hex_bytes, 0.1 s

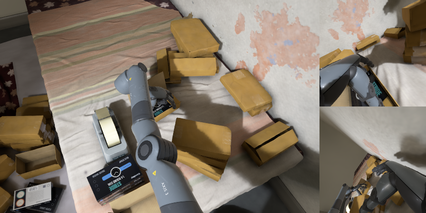R 514 590 321, -98 9 18, 20 23 95, 96, tips 17 -13 122, 29 106 124, 6 107 125, -18 107 121. L 24 853 590, 21 96 -16, -91 13 -40, 76, tips 15 24 117, 28 -98 125, 6 -40 65, -18 -107 121. Camera 908, 1 82 58, 100 -1 0

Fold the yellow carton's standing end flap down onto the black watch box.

8008008008008008000008008008008008008008008008008008008007E88038228347CD7E03887FC7F4809800800800800800800800800800
